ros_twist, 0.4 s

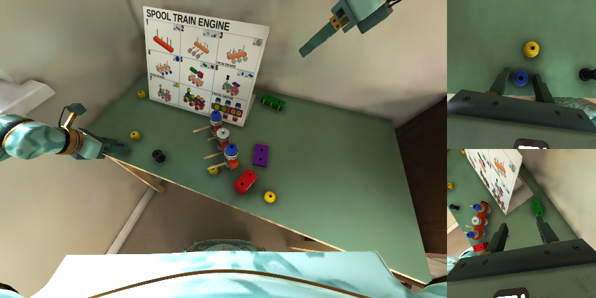R 592 -212 274, 35 36 -87, 71 -71 -1, 58. L 483 353 19, 44 -24 -86, -49 -87 0, 49. Base. Camera 213 -1 447, 51 -1 -86, -1 -100 0

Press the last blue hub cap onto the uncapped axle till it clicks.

right_twist: {linear: {x: 0.000, y: 0.000, z: 0.000}, angular: {x: 0.00, y: 0.00, z: 0.00}}
right_gripper: {position: 0.058}
left_twist: {linear: {x: 0.001, y: 0.000, z: -0.005}, angular: {x: 0.00, y: 0.00, z: 0.02}}
left_gripper: {position: 0.049}
cmd_vel: {linear: {x: 0.000, y: 0.000}, angular: {z: 0.000}}
